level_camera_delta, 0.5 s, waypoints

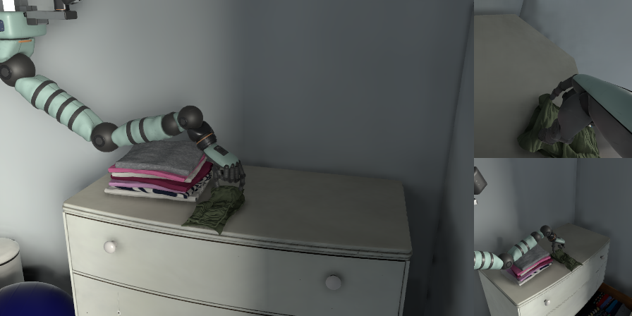R -24 545 1336, 2 100 0, 91 -2 -42, 40, tips 15 8 125, 24 84 126, 5 44 74, -11 40 66, -27 38 59. Base. Camera 1447, 0 32 95, 100 -1 0

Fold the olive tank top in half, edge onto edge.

R498523492500500500483t501513499i499485499m500500497r500500497l500500498 B500500500
